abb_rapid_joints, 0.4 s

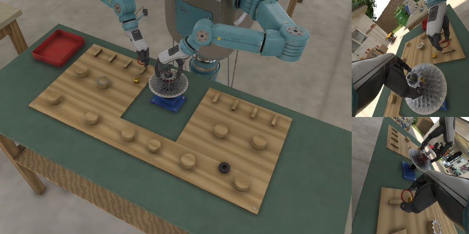R joints 98 40 -91 121 74 -52 20, 447 -40 70, 1 1 -100, 42 91 1, 25, tips 15 19 124, 15 73 125, 6 44 71. L joints 110 54 -92 120 82 -56 24, 501 138 141, 2 -3 -100, -70 71 -4, 40, tips 15 -9 124, 15 -84 126, 6 -44 71. Torso joints 217. Base. Camera 1160 662 960, -50 -36 -79, -61 79 2
T_ROB_R: MoveAbsJ [98.4,40.3,-91.0,121.1,73.8,-52.4,20.1], vmax, fine, tool0;
T_ROB_R: g_MoveTo 24.6;
T_ROB_R: Set_thumb [14.9,18.9,124.0];
T_ROB_R: Set_index [15.2,73.4,125.0];
T_ROB_R: Set_middle [6.4,43.6,70.9];
T_ROB_L: MoveAbsJ [110.5,54.5,-91.5,119.5,82.2,-55.5,24.1], vmax, fine, tool0;
T_ROB_L: g_MoveTo 39.7;
T_ROB_L: Set_thumb [15.2,-9.0,124.4];
T_ROB_L: Set_index [15.2,-83.8,125.6];
T_ROB_L: Set_middle [6.2,-43.7,71.3];
Set_torso [217.5];
Set_base [0.0,0.0,0.0];

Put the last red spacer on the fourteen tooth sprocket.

T_ROB_R: g_MoveTo 21.0;
T_ROB_R: Set_thumb [15.0,21.3,123.7];
T_ROB_R: Set_index [15.4,71.1,124.7];
T_ROB_L: g_MoveTo 47.9;
T_ROB_L: Set_thumb [15.2,-3.6,124.4];
T_ROB_L: Set_index [15.1,-89.6,125.6];
T_ROB_L: Set_middle [6.2,-43.7,72.8];
Set_base [0.0,0.2,0.0];
